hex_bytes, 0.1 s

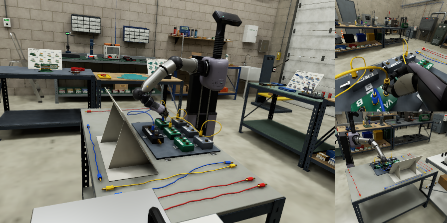R 19 406 1286, 40 73 55, 79 2 -61, 2, tips 13 29 104, 13 51 105, 6 38 53, -8 36 47. Base. Camera 503, 2 29 96, 100 -8 0

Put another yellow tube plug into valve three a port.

7DE80C823800800800FEF800800800800800800800800800800800800800800800
